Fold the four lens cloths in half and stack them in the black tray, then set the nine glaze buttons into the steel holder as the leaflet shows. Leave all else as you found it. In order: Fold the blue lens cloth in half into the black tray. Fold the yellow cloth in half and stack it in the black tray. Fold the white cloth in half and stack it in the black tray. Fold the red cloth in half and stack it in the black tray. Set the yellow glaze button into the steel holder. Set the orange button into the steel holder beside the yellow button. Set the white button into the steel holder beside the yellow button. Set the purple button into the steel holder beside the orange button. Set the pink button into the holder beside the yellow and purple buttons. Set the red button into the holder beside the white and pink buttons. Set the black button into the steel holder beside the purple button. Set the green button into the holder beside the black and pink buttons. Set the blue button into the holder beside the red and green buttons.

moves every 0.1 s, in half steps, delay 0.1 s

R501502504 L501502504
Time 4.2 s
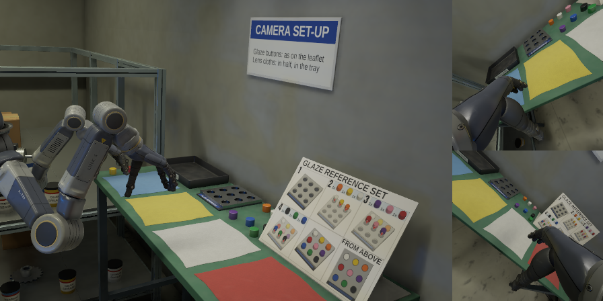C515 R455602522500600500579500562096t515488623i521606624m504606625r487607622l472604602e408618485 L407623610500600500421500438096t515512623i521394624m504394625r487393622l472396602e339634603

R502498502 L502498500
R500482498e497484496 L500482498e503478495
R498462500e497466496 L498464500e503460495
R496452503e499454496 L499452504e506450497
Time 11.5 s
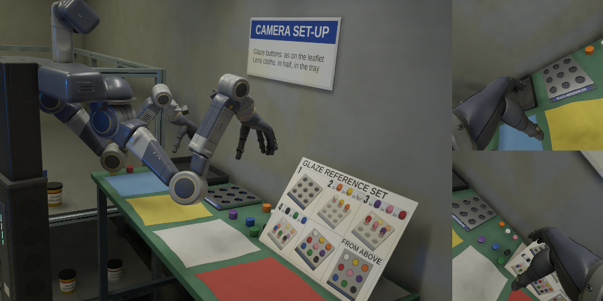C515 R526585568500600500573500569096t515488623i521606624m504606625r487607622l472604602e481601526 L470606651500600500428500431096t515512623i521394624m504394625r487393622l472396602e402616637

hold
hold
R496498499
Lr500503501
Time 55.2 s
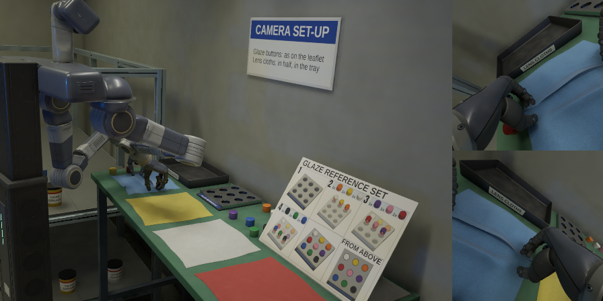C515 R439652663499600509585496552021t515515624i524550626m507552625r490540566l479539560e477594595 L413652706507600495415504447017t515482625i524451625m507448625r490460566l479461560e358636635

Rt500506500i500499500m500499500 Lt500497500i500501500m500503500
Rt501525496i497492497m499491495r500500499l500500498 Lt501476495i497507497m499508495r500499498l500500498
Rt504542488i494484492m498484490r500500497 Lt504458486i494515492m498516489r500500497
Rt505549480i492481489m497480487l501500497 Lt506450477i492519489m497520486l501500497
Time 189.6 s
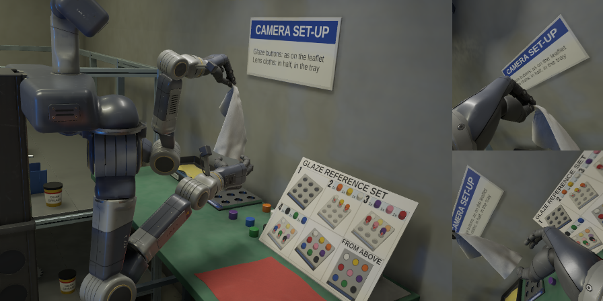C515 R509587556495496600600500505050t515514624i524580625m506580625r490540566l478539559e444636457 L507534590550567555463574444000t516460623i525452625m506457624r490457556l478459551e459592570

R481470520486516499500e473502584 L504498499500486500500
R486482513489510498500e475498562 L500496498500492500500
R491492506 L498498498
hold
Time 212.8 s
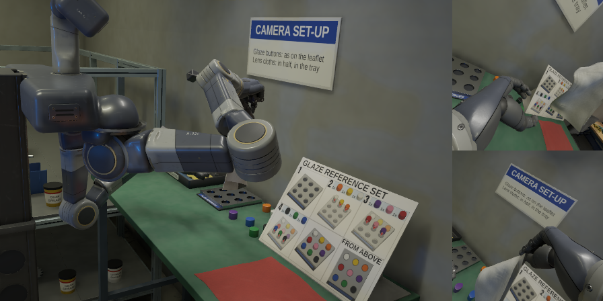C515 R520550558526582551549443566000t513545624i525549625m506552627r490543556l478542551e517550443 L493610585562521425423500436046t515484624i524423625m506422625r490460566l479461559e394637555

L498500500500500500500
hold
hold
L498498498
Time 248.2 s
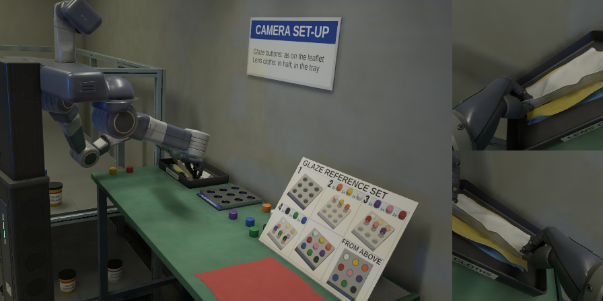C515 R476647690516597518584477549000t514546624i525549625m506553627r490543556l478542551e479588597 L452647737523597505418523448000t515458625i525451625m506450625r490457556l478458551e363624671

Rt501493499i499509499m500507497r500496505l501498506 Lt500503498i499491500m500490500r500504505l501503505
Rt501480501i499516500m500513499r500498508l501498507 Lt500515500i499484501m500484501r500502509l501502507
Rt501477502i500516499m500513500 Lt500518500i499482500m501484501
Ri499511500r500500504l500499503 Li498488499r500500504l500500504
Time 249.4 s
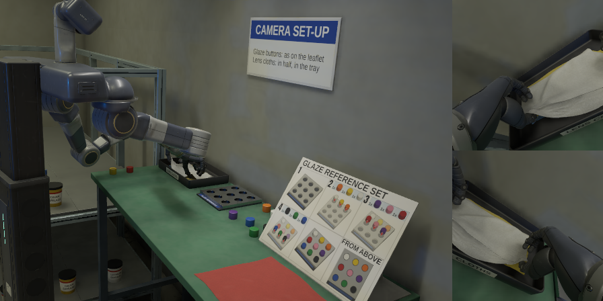C515 R475644689511598515585483550028t515526624i524569625m506568625r490540566l479539559e480586597 L450645735518598501416516447030t515476625i524431625m506431625r490460566l478461560e363623673

R495470495494500509500t500494500i500505500m500505500 L486474492496500509500t500504499i500495500m500495500
R497468496496498509500 L489468494496500509500t500503500
R499466496496498509500t500494500i500506500m500506500 L489462496495500507500t500506500i500494500m500494500
R499466496495500507500 L491460496497502507500
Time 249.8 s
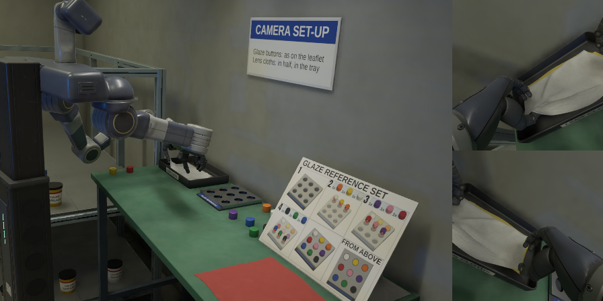C515 R474638689504599511585491552039t515520624i524574625m506574625r490540566l479539559e481583597 L447639734512599498416509447039t515480624i524426625m506426625r490460566l478461560e364620676

R499470496497500505500t500496500i500504500m500504500 L493462497497502505500t500504500i500496500m500496500
R498476498499500504500 L496470499497500505500
R500484498 L498482498
L500492498
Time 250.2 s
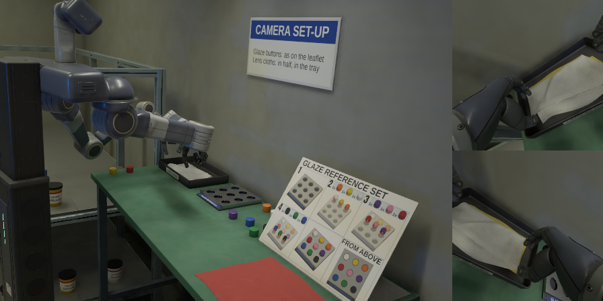C515 R474633689501600510585494552046t515516624i524578625m506578625r490540566l479539559e482581597 L446633734508600496415505447047t515484624i524422625m506422625r490460566l478461560e365617679

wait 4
L499498496
hold
hold
R500500500499498504500 L497500492498500500500
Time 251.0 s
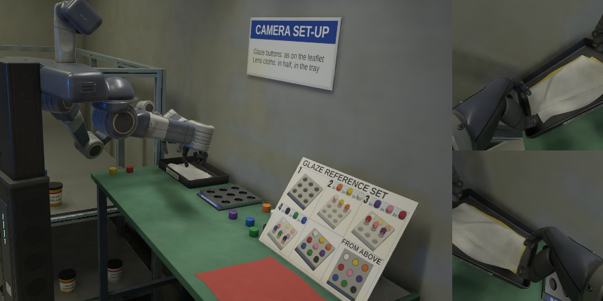C515 R474633689501600510585494552047t515516624i524578625m506578625r490540566l479539559e482581597 L446632734508600496415505447047t515484624i524422625m506422625r490460566l478461560e365617679

R499500504497498509500 L489504486496500501500
R497504509498498513500e496496509 L482508481494502501500
R494506513497498519500 L477512476491502504500
R497508517496498523500 L477516474487502504500
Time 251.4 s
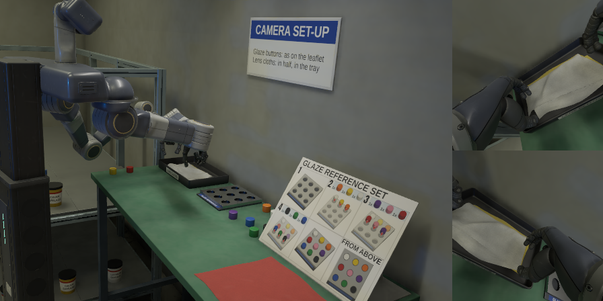C515 R473634691491599507585504553047t515516624i524578625m506578625r490540566l479539559e481581598 L442635731507599491415501448047t515484624i524422625m506422625r490460566l478461560e363619678

R497512517496498523500 L477518476487502504500
R498514513496496523500 L482518481487502504500
R500516510496496523500 L489520486487500504500
R501518508499498516500 L494522491492500503500
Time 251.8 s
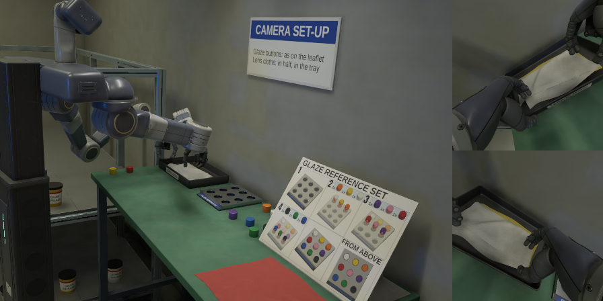C515 R472637695473596503581521555047t515516624i524578625m506578625r490540566l479539559e479583600 L438639726504598481414493449047t515484624i524422625m506422625r490460566l478461560e362620677

R501522504499500508500 L497524492496502503500
R498524502 L499524494
R498526502 L499524496500500500500
R500526502 L500526498
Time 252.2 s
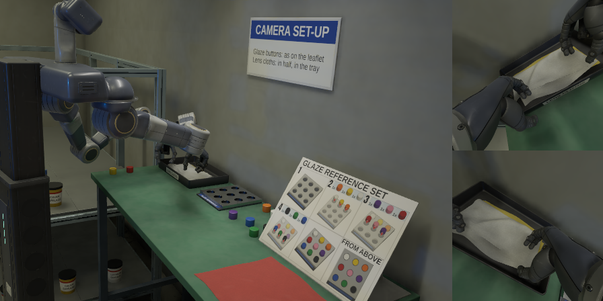C515 R472643696469595503580524554047t515516624i524578625m506578625r490540566l479539559e477585601 L438645726503598479414491450047t515484624i524422625m506422625r490460566l478461560e362621675

R500522500 L500524498
R500520498 L499520496
R499516496 L499516496
R499510496 L500512498
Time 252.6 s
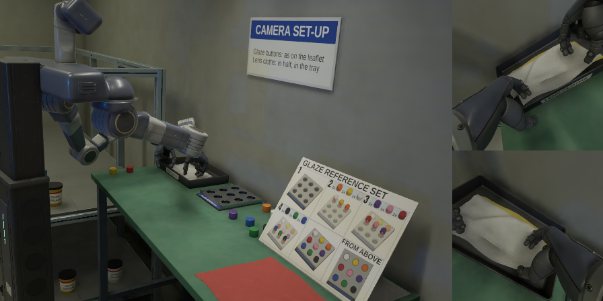C515 R472647696470595503580524555047t515516624i524578625m506578625r490540566l479539559e476587601 L438649726503598479414492450047t515484624i524422625m506422625r490460566l478461560e361623673

R502506498 L500508498
hold
hold
Lm500499501
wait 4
R499500496m500502500 Lm500498501
R499502496
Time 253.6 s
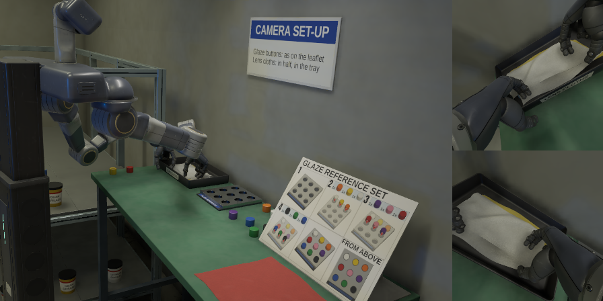C515 R472648696470595503580524555046t515516624i524578625m506577625r490540566l479539559e476588601 L438650726503598480414492449047t515484624i524422625m506423625r490460566l478461560e361623673

Rm500502501
hold
hold
R501502494e504494499
R500502490 Lm500498500
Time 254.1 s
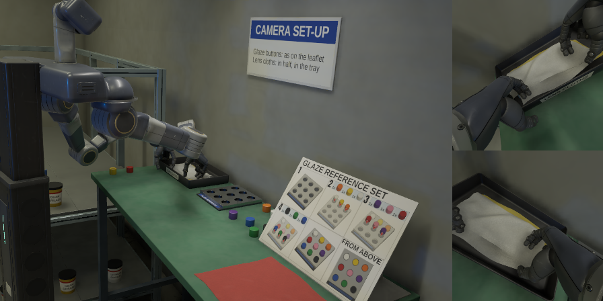C515 R472648696470595503580523555047t515516624i524578625m507577625r490540566l479539559e476587601 L438650726503598480414492449047t515484624i524422625m506423625r490460566l478461560e361623673

R501502486
R501502484
R501502484m499502501
R501502484 Lm500498501
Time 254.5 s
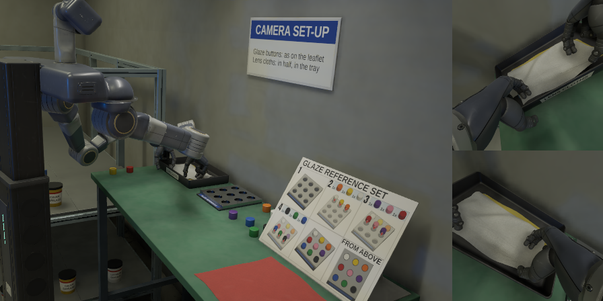C515 R472648694470595504580523555047t515516624i524578625m507578625r490540566l479539559e478588599 L438650726503598480414492450047t515484624i524422625m507422625r490460566l478461560e361623673

R501502486
R502502487
R502504489
hold
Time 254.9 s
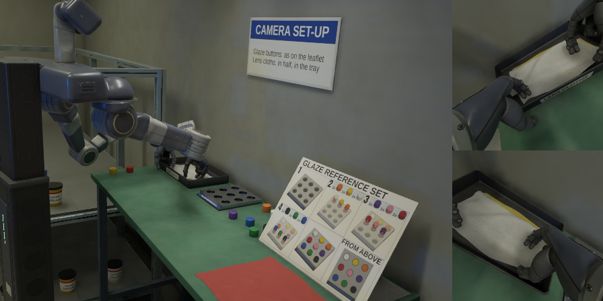C515 R472648692470595504580523555047t515516624i524578625m506578626r490540566l479539559e479588597 L438650726503598479414492450047t515484624i524422625m507422625r490460566l478461560e361623673

R501502494
Lm499499500
Rm499501500
hold
R499494494 L500494498
R499484494 L498486498m499499501
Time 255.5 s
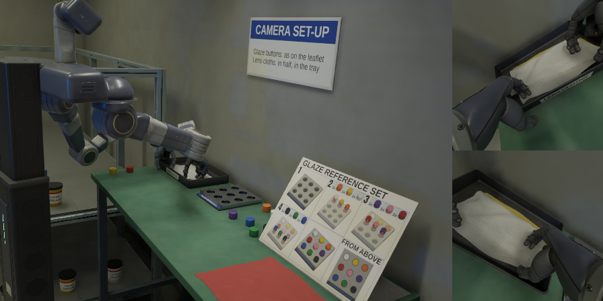C515 R472648692470595503580524555047t515516624i524578625m506578625r490540566l479539559e479588597 L438650726503598479414492450047t515484624i524422625m506422625r490460566l478461560e361623673

R499468496500500498500 L500474498
R498456498501500496500 L500464498
R495452495504502491500m501499500 L500456498504500497500m501501500
R492456491505504485500 L498454498509498494500m501501499e493494507
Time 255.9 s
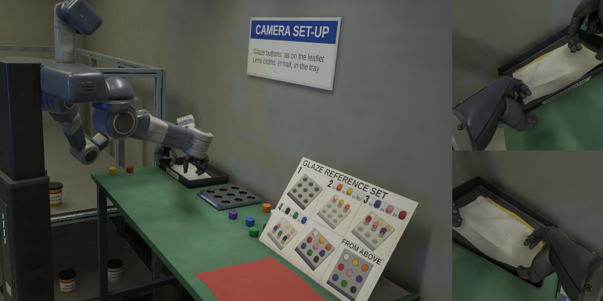C515 R472640691473596504582520554047t515516624i524578625m506579626r490540566l479539559e481585596 L438643726504598480414493449048t515484624i524422625m506421626r490460566l478461560e362622675

R488458488507502482500 L498454498509498492500
R483462485507502482500e509480496 L500456500509498492500
R482468481505504483500 L501458504509498494500
R482474481505502485500 L501462504509498494500
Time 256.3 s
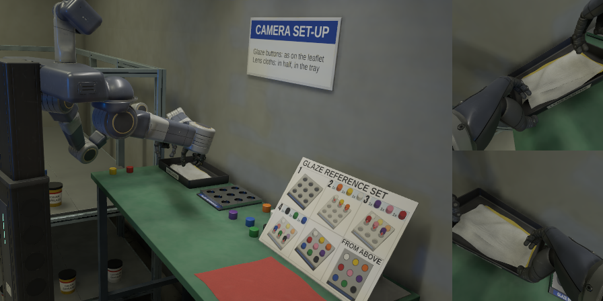C515 R470632689487599510585506553047t515516624i524578625m506578626r490540566l479539559e483581595 L438634727509599487415501448047t515484624i524422625m506422625r490460566l478461560e361621676

R485482484504502489500 L500470502507498495500
R490490490503502493500 L500480500
R493494493501500496500 L500490500502500498500
R497498496
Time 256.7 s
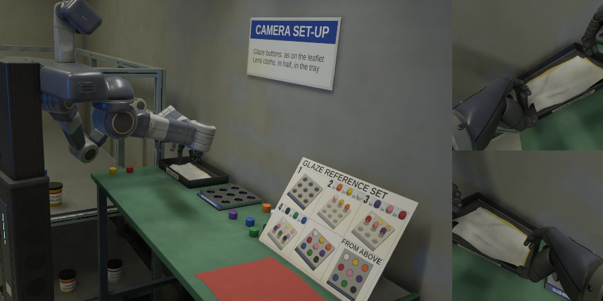C515 R467629687493599512585500552047t515516624i524578625m506578626r490540566l479539559e483581595 L439629728512599491415505447047t515484624i524422625m506422625r490460566l478461560e361621676

hold
hold
L498500502500500502500t500501500i500499500m500499500
L497504509503500506500t500504500i500496500m500496500
L497508517506500509500
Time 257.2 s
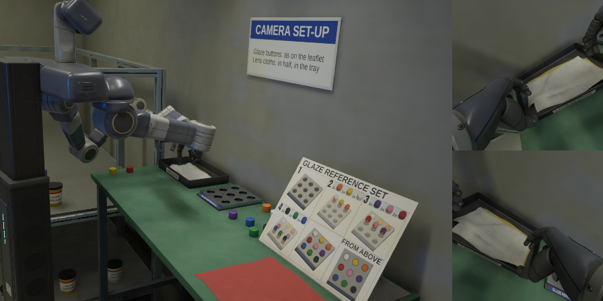C515 R467629687493599512585499552047t515516624i524578625m506578626r490540566l479539559e483581595 L438630729511599491415505447048t515485624i524422625m506421625r490460566l478461560e361620677

L496514523506500511500t500504500i500496500m500497500
L494520525506500511500t500505500i500496500m500496500
L494526523506502513500
L495528519507502515500t500506500i500494500m500494500
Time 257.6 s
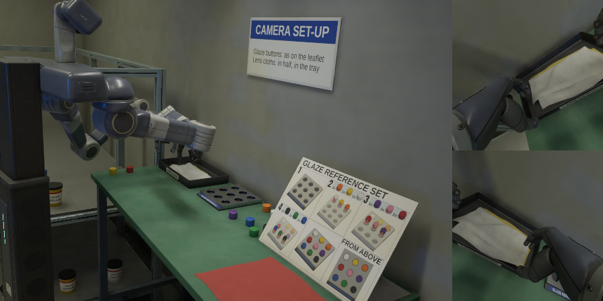C515 R468629687493599512585499552047t515516624i524578625m506578626r490540566l479539559e483581595 L437634734503600495415500447059t515490624i524416625m506416625r490460566l478461560e362618679

L496530513509500515500t500503500i500497500m500497500
L499532506508500511500t500505500i500495500m500495500
L500536500506500509500
L500538498
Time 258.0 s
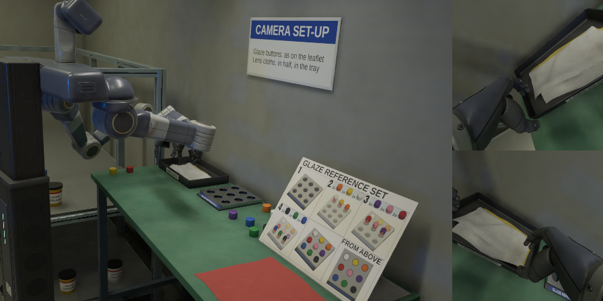C515 R468629687493599512585499552047t515516624i524578625m506578626r490540566l479539559e483581595 L436641737493600500415494448069t514495624i524411625m506411625r490460566l478461560e362618679

L500536498
L500526498
L499518496
L499512496
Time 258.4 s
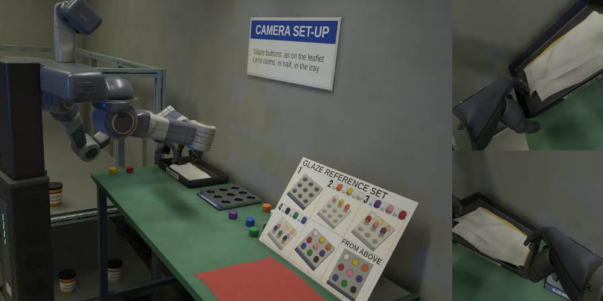C515 R467629687493599512585499552047t515516624i524578625m506578626r490540566l479539559e483581595 L436648738491600501415493448072t515497624i524410625m506410625r490460566l478461560e362620677

L500510498
L500506498
L499502496
L497502496
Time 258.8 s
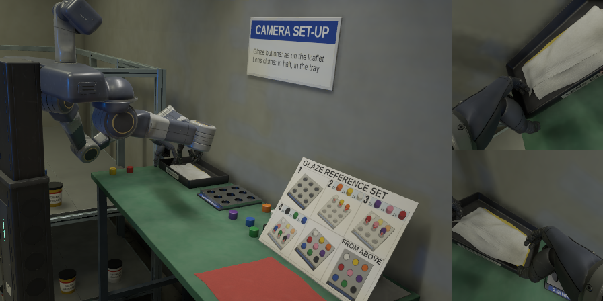C515 R467629687493599512585499552047t515516624i524578625m506578626r490540566l479539559e483581595 L436650737492600501415493448072t515497624i524410625m506410625r490460566l478461560e362620676

L495500495
L492500491
L490500490
L490500490
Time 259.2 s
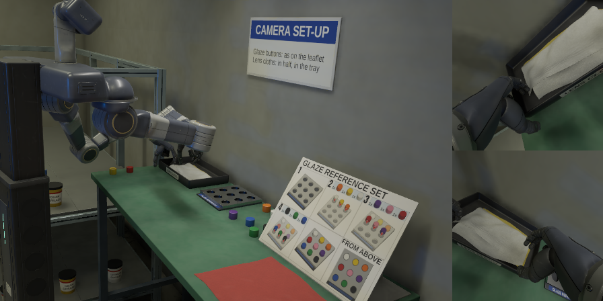C515 R468629687493599512585500552047t515516624i524578625m506578626r490540566l479539559e483581595 L435651737492600501415494448073t515497624i524409625m506409625r490460566l478461560e361621675

L490500490
L492500491
L495500495
L497500496
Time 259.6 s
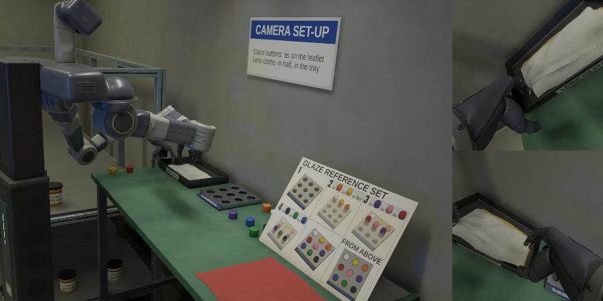C515 R467629687493599512585499552047t515516624i524578625m506578626r490540566l479539559e483581595 L434651735492600501415494448073t515497624i524408625m506410625r490460566l478461560e360622674

Li500502501
hold
hold
L499490496
L499478496t501499500i500503500m500501500
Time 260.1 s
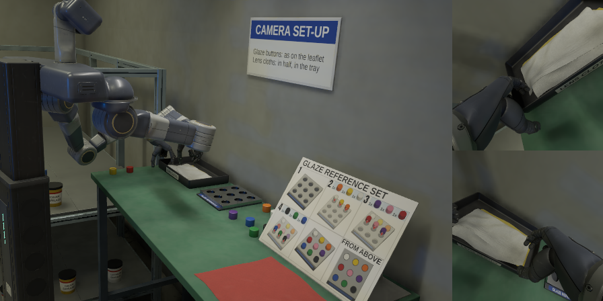C515 R468629687493599512585499552047t515516624i524578625m506578626r490540566l479539559e483581595 L433650735492600501415493448073t514497624i524409626m506409625r490460566l478461560e360622674

L500458498500500498500t501495500i500500499m500503500r500500499
L499444496497500492500t500497500i500500499r501500500
L499438492496500489500t500493500i500502500m500504500r500500499e495488517
L501440486498500486500t501484499i499509500m500509499r500500497l501500497
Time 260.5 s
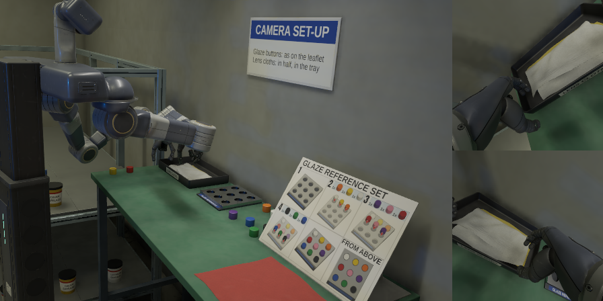C515 R468629687493599512585500552047t515516624i524578625m506578626r490540566l479539559e483581595 L433640734496600499415497448066t515493624i524411625m506413625r490460566l478461560e360620676

L502440479497500484500t500496500i500503500m500502500r499500500l501500500
L504444477495500485500t500492500i500507500m500505500r500500498l500500498
L504458477496500489500t499507500i501499500m500498501r500500502l500500501
L503472483497500492500l500500501
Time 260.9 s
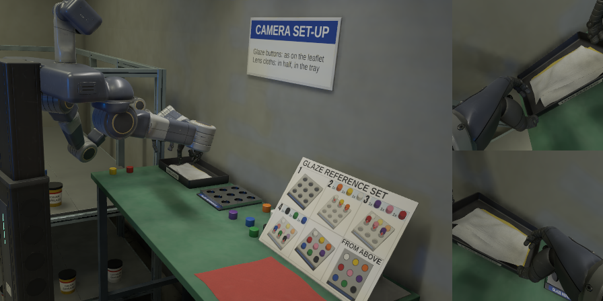C515 R467629687493599512585499552047t515516624i524578625m506578626r490540566l479539559e483581595 L435628730507600497415504448051t515484624i524418625m506418625r490460564l479461558e359620677

L500486490
Li500499500
hold
hold
R499500486 L501500486
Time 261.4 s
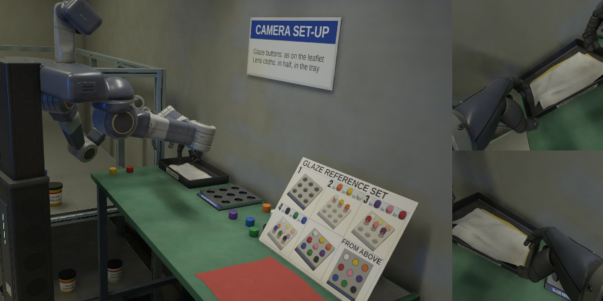C515 R468629687493599512585500552047t515516624i524578625m506578626r490540566l479539559e483581595 L435627729508600496415505448060t515490624i524416625m506416625r490460566l479461560e359620677

R501500471500498500500t500499500i500501500m500501499 L501502469500498500500
R501502451498496498500m500501499 L501504449500496500500
R502504435498496498500t500498500i500502500m500502500e526504455 L502506433500494500500
R501506425500494498500e528504444 L501508418500494500500
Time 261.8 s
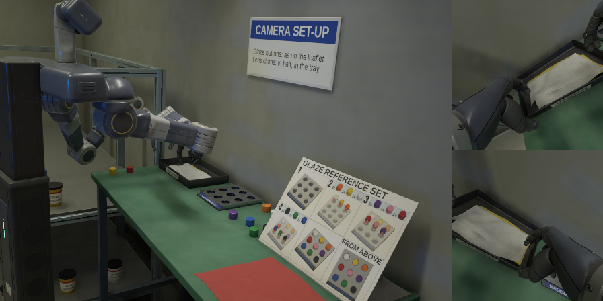C515 R468630680494599511584499554048t515515624i524579625m506579625r490540566l479539559e487582588 L435628721509600496416505446060t515490624i524416625m506416625r490460566l479461560e359625671

R502506420500494498500t500498500m500502500e527508438 L502510412500494502500
R501506416498494498500m500501500e525510435 L502510412500494502500
R501506416498494498500t500498500i500502500m500502500e520510433 L502510412498494500500i500501500
R501506418497494496500m500501500e520506429 L500510413498494500500
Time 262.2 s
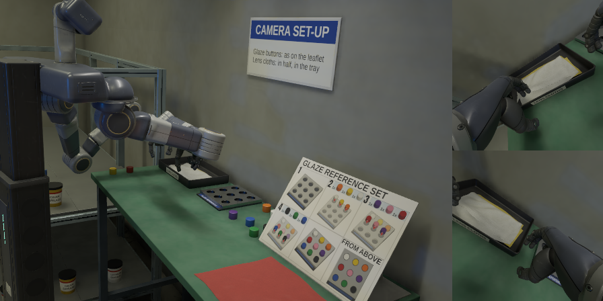C515 R468631662495599510582498558052t515513624i524580625m506581625r490540566l479539559e493584574 L436630703509600497419505442060t515490624i524416625m506416625r490460566l479461560e357631660

R501508418497494496500t500498500i500502500m500502500e516502430 L500510413500494502500
R501508418498494498500e513502425 L500510413500494502500
R501506418498494498500t500498500i500502500e508500423 L502510412498494500500t500499500m500501500
R501506425498494498500m500501500e505498426 L501508418498494500500
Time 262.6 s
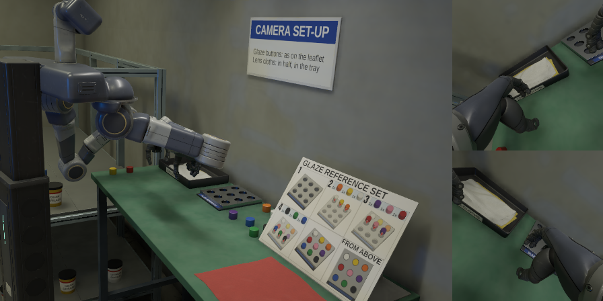C515 R469633645496599509579497561056t515511624i524582625m507582625r490540566l479539559e496584557 L436632684508600497422505438059t515490624i524416625m506416625r490460566l479461560e356634649

R500506433498494498500e502494433 L499508429
R499504449498496498500 L501506447500498502500
R499502470500498498500 L500504465500498502500
R498500486 L499502484
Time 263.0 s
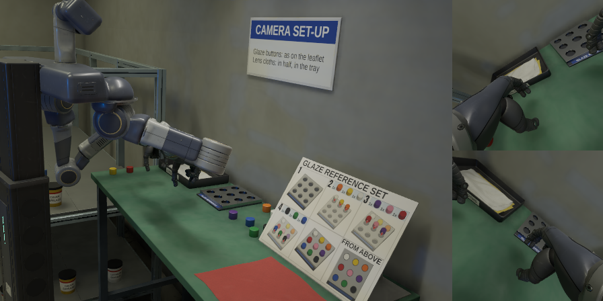C515 R469634631498600508577496564058t515510624i524583625m507583625r490540566l479539559e496583545 L436634670508600497424504435058t515490624i524416625m506417626r490460566l479461560e355636644

hold
hold
hold
hold
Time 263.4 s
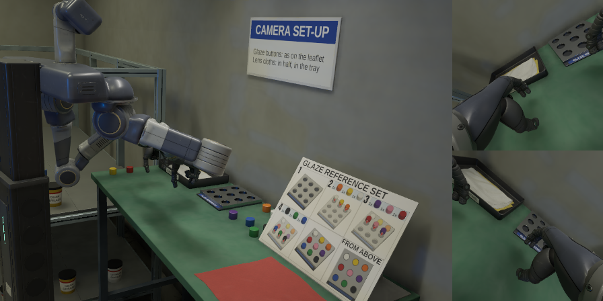C515 R469634631498600508577496564058t515510624i524583625m507583625r490540566l479539559e496583545 L436634669507600497424503435058t515490624i524416625m506417626r490460566l479461560e355636644

hold
R500500500 L496500501
hold
R498498500
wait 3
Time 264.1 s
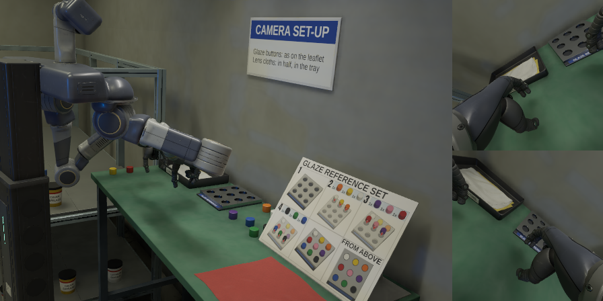C515 R469634631498600508577496564058t515510624i524583625m507583625r490540566l479539559e496583545 L436634669507600497424504435058t515490624i524416625m506417626r490460566l479461560e355636644

B499497499
B498490498
L499498496 B497483497
B495476496
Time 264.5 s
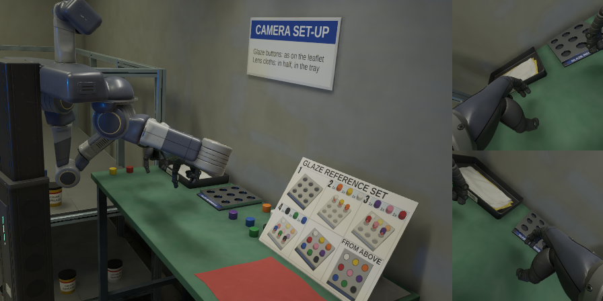C515 R471634628498600508577496564058t515510624i524583625m507583625r490540566l479539559e498583541 L438634666508600496424503436058t515490624i524416625m506417626r490460566l479461560e357636640

R503500493 L503498493500500500500 B493470494
B492464493
B491458492
B490453491
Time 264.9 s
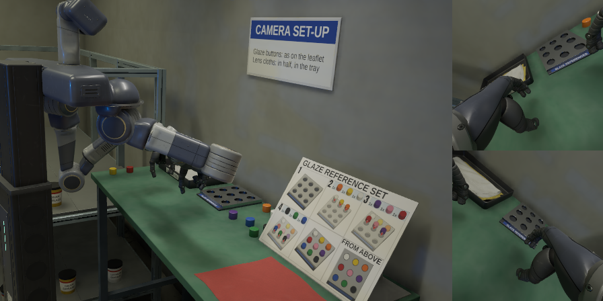C515 R480634612498600508578496562058t515510624i524583625m507583625r490540566l479539559e505583525 L448634651508600496422503437058t515490624i524416625m506417626r490460566l479461560e366636627

B489448490
B488443489
B487440488
B486437488
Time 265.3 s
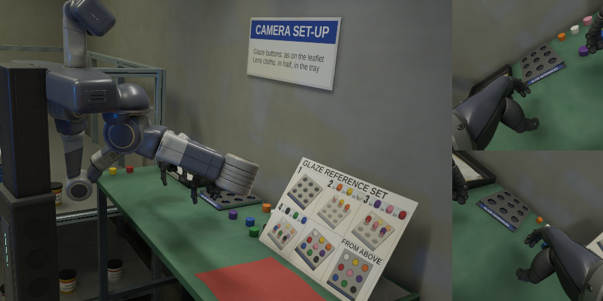C515 R494634586498600508580496560058t515510624i524583625m507583625r490540566l479539559e516583499 L464634627507600496420503440058t515490624i524416625m506417626r490460566l479461560e381636606

B485434487
B485432487
B485432487
B485432487
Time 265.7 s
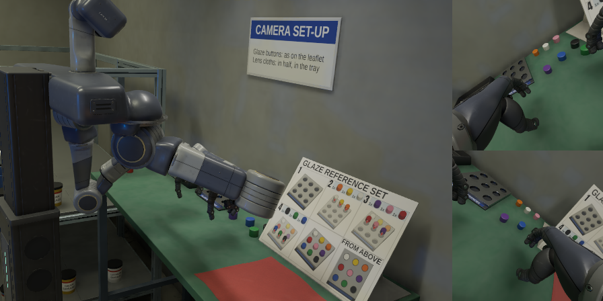C515 R509634555498600509582496556058t515510624i524583625m507583625r490540566l479539559e527583467 L480634597507600496418503443058t515490624i524416625m506417626r490460566l479461560e397636579

B484432486
B485432487
B486434487
B486437488
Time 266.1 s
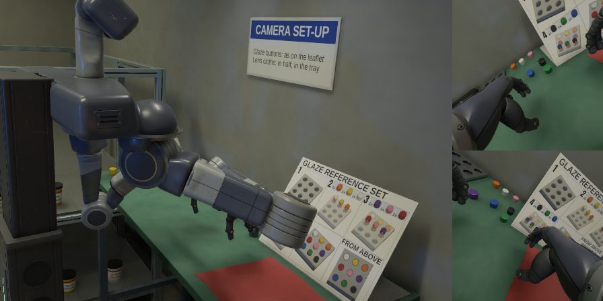C515 R524634524499600509585496553058t515510624i524583625m507583625r490540566l479539559e538583435 L496634566507600495416503446058t515490624i524416625m506417626r490460566l479461560e412636552

B486440488
B488444489
B489448490
B490453491
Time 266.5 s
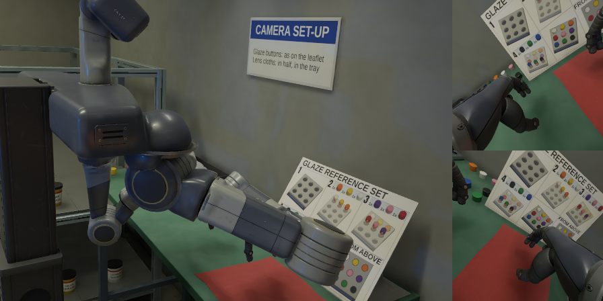C515 R535634496499600509586496550058t515510624i524583625m507583625r490540566l479539559e546583408 L509634540507600495414503449058t515490624i524416625m506417626r490460566l479461560e424636529

B491458492
B492464493
B493470494
B495477496
